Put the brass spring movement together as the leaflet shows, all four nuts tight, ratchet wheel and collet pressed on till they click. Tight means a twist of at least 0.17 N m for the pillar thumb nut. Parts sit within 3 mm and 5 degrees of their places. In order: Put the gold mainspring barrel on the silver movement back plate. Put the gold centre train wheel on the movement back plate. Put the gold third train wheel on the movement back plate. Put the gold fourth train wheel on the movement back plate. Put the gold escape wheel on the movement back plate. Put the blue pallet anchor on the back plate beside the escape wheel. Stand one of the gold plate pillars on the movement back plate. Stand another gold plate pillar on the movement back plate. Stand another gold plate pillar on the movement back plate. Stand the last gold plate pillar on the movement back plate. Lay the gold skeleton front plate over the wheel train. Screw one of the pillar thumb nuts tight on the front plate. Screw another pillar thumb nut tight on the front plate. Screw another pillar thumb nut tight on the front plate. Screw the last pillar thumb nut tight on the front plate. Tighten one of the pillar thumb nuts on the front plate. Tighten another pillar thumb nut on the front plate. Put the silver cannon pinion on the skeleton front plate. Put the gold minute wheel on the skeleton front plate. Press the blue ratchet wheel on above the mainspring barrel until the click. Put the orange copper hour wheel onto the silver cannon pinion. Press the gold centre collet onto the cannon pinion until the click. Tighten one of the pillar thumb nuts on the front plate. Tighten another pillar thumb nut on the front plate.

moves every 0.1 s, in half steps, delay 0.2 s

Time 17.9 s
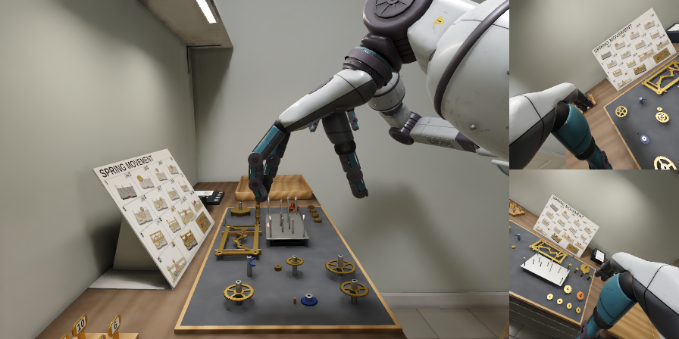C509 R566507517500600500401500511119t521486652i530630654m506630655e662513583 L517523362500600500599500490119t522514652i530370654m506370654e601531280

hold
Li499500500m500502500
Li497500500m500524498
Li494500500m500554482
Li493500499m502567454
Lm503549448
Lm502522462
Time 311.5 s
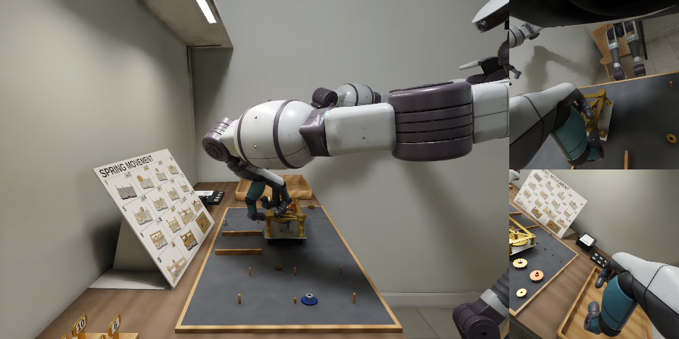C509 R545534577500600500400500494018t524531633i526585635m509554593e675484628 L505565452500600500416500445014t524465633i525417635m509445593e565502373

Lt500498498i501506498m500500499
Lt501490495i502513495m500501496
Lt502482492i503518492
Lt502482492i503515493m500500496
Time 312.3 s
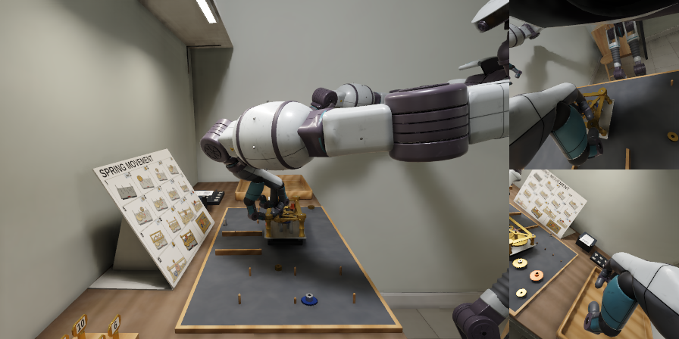C509 R544534577500600500400500494018t524531633i526585635m509554593e675484628 L504565452500600500416500445006t525461632i527423633m509446587e565502374

L502500502500504502500m500500496
L502500502500524502500e491488523
L504500501500546500500m500499497
L504500501498556500500
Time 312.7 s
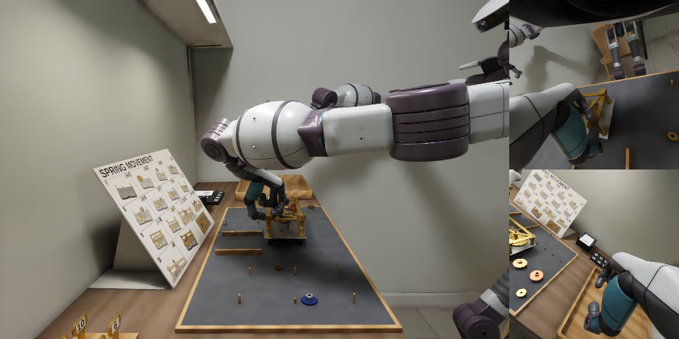C509 R544534577500600500400500494018t524531633i526585635m509554593e675484628 L504565452500600501415500448006t525461632i527423633m509446582e565501376

L504500501498554500500
L504500499498534500500
hold
hold
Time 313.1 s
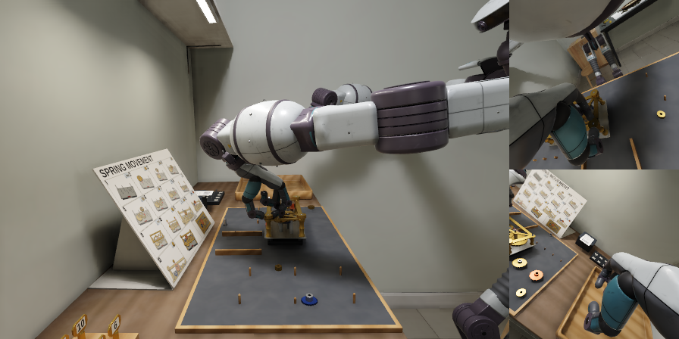C509 R544535578500600500400500494018t524531633i526585635m509554593e675484628 L504565453500600501402500482006t526461632i527423634m509445579e563500386

hold
Lt500486493i502513494
Lt500495498i501505498
Lt500501500i500501500
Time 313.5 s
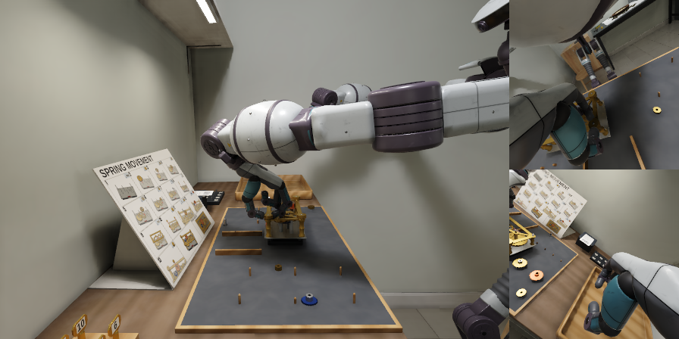C509 R544535577500600500400500494018t524531633i526585635m509554593e675484628 L504565453500600500401500484006t526461632i527423634m509445579e563500386

Li500499500
hold
Lt501500500i500499500
Lt501502500i500497499
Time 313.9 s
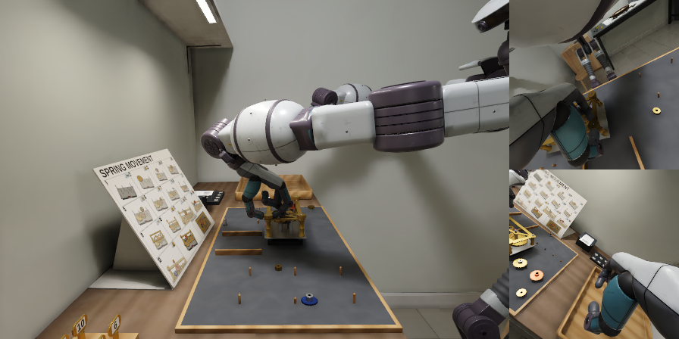C509 R545534577500600500400500494018t524531633i526585635m509554593e675484628 L505565452500600500401500484010t525463633i526422634m509445579e563500385

Lt501503500
hold
Lt500501500i500499501m500500502
Lt499500500i499499501m500501507
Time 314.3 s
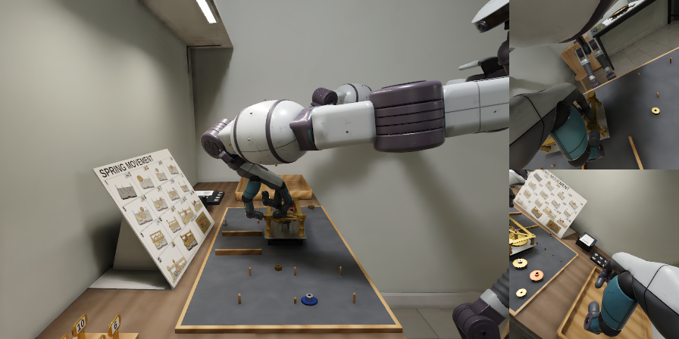C509 R545534577500600500400500494018t524531633i526585635m509554593e675484628 L505565452500600500401500484014t526466633i526419633m509445579e563500385

Lt499500500m500502509
Li500499501m500501509
Li500499501
hold
Li499498501
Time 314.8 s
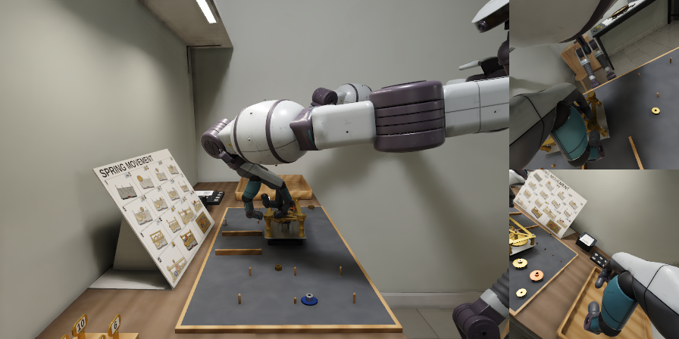C509 R545534577500600500400500494018t524531633i526585635m509554593e675484628 L505565452500600500401500484013t525466633i526418634m509447589e563500385

hold
L500500500500496500500
L498498500500470500500e505500475
L496496501500446500500
L496496499500458500500
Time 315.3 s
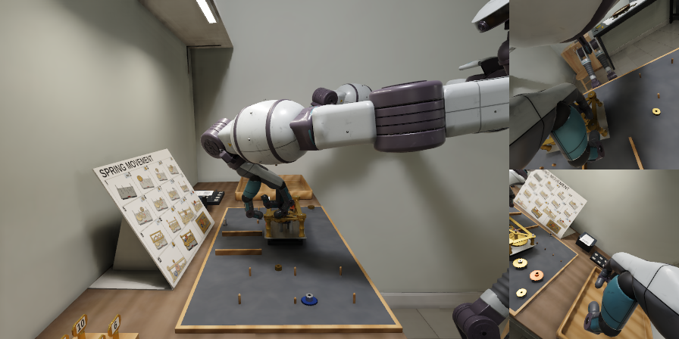C509 R545534577500600500400500494018t524531633i526585635m509554593e675484628 L505565453500600500403500475014t525466633i526417635m509446591e563500383

Li500501500m500500501
Lt499501500
Lm500499502
hold
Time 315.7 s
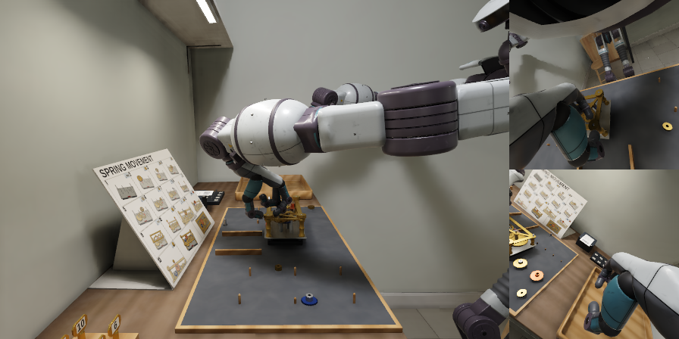C509 R545534577500600500400500494018t524531633i526585635m509554593e675484628 L504564452500600500409500458015t525466633i525417635m509446591e564501379

hold
hold
hold
L500504498t500499500i500502500
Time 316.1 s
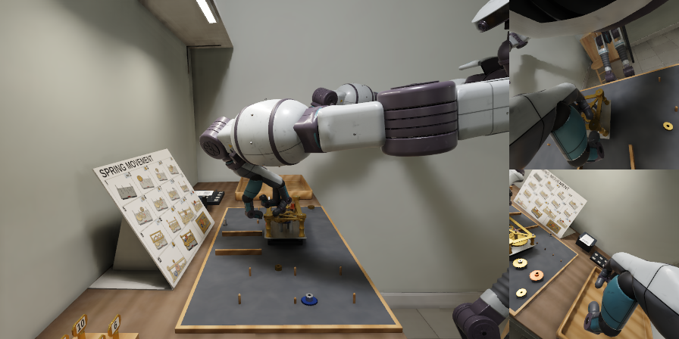C509 R545534577500600500400500494018t524531633i526585635m509554593e675484628 L504564452500600500409500458015t524467633i526417635m509445593e564501379

L501506496t500495500i501505500
Li501505500
Li501505500
Lt500502500i500501500
